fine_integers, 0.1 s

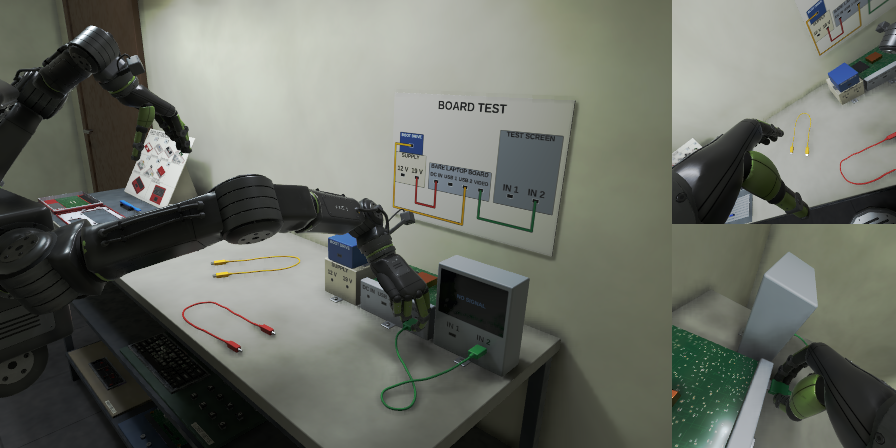R 545 -568 50, 12 -6 -99, -29 -96 2, 15, tips 13 31 124, 24 59 126, 7 62 125, -10 40 60, -21 38 54. L 356 -68 358, 0 0 -100, -100 0 0, 96, tips 15 12 123, 21 -106 124, 4 -106 125, -13 -107 122, -28 -104 102. Base. Camera -200 -965 521, 75 59 -31, 62 -79 0
54464,-56777,4995,30650,-4505,2038,1463,1254,3091,12416,2395,5919,12586,701,6189,12494,-951,3999,5961,-2050,3800,5401,35555,-6817,35764,22213,-22211,-45,9600,1503,1196,12310,2111,-10563,12425,401,-10617,12530,-1256,-10691,12154,-2816,-10435,10223,0,0,0

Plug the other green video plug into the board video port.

54540,-56769,5045,30654,-4504,2032,4,1938,6644,10786,2026,4043,11783,553,4669,11744,-968,4022,5944,-1996,3790,5393,35494,-6804,35795,22214,-22212,-45,9600,1503,1196,12309,2112,-10563,12424,401,-10617,12530,-1256,-10691,12154,-2816,-10435,10223,-19,-2,-1
